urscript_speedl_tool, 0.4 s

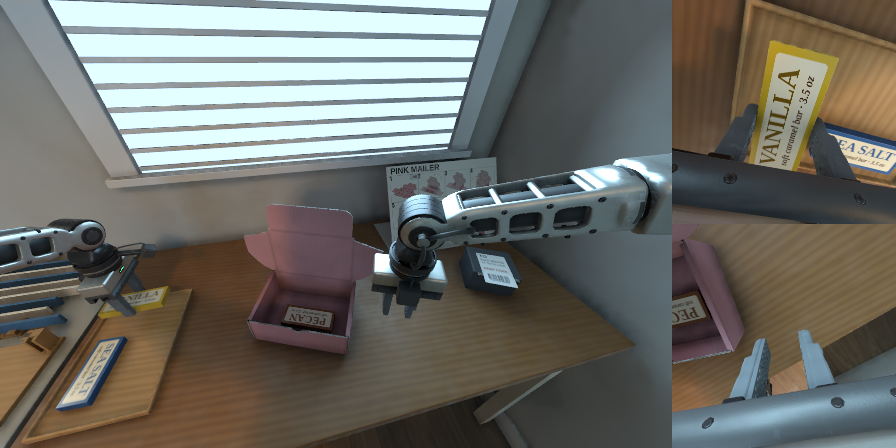R 118 390 251, 0 100 1, 99 0 -17, 30. L -494 479 330, -1 100 0, 25 0 -97, 51. Base. Camera 549, 0 60 80, 100 0 0

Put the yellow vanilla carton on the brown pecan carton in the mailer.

speedl(in_tool([0.000, 0.000, 0.000, 0.00, 0.00, 0.00]), a=5) # right
rq_move(184) # right
speedl(in_tool([0.208, 0.055, -0.095, 0.00, 0.00, 0.35]), a=5) # left
rq_move(140) # left
set_base([0.000, 0.000, 0.000])
